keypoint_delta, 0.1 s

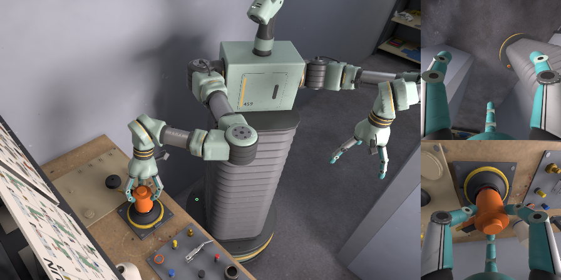R -180 817 582, -8 96 -26, 29 -23 -93, 54, tips 0 -35 146, 31 18 146, -30 17 146. L 494 668 637, 0 100 0, -99 0 -13, 142, tips 0 82 147, 71 -41 147, -71 -41 147. Base. Camera 929, 4 69 72, 100 -5 0

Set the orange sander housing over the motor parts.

R500513500504497486496503513t500521493i475485489m524486490 L500500500500500500500500500 B500500500
